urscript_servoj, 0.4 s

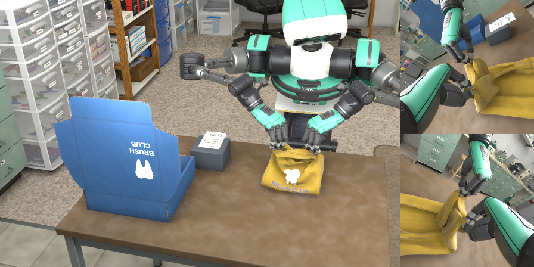R joints 122 47 -90 98 112 -54 -20, 597 -56 149, 4 13 -99, 40 91 14, 0, tips 15 46 121, 16 59 125, 4 56 125, -13 52 122, -28 54 109. L joints 95 42 -56 99 91 -71 -14, 595 57 149, 6 -12 -99, -40 91 -13, 0, tips 18 -45 122, 22 -56 127, 7 -54 126, -13 -47 121, -27 -49 109. Torso joints 79. Base. Camera 1894 116 926, -83 -27 -49, -29 96 -5
servoj([2.1296, 0.8263, -1.5701, 1.7041, 1.9602, -0.9354, -0.3416]) # right
rq_move(255) # right
set_thumb([0.015, 0.046, 0.121]) # right
set_index([0.016, 0.059, 0.125]) # right
set_middle([0.004, 0.056, 0.125]) # right
set_ring([-0.013, 0.052, 0.122]) # right
set_little([-0.028, 0.054, 0.109]) # right
servoj([1.6660, 0.7286, -0.9722, 1.7253, 1.5932, -1.2433, -0.2504]) # left
rq_move(255) # left
set_thumb([0.018, -0.045, 0.122]) # left
set_index([0.022, -0.056, 0.127]) # left
set_middle([0.007, -0.054, 0.126]) # left
set_ring([-0.013, -0.047, 0.121]) # left
set_little([-0.027, -0.049, 0.109]) # left
set_torso([0.079])
set_base([0.000, 0.000, 0.0000])

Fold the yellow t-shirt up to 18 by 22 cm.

servoj([2.1302, 0.8274, -1.5703, 1.7068, 1.9591, -0.9349, -0.3401]) # right
set_thumb([0.020, 0.075, 0.104]) # right
set_index([0.020, 0.037, 0.116]) # right
set_middle([0.005, 0.046, 0.120]) # right
servoj([1.6654, 0.7301, -0.9718, 1.7283, 1.5928, -1.2429, -0.2490]) # left
set_thumb([0.020, -0.076, 0.104]) # left
set_index([0.018, -0.029, 0.115]) # left
set_middle([0.005, -0.040, 0.119]) # left
set_little([-0.028, -0.049, 0.109]) # left
set_base([-0.001, 0.000, -0.0001])
